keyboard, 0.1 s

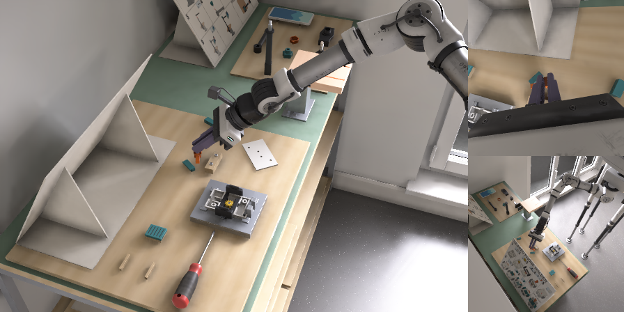R -93 932 997, -74 67 -2, -3 0 100, 8. Base. Camera 1841, 0 70 72, 100 0 0

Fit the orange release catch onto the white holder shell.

> d2 r2 s8 q4 x8
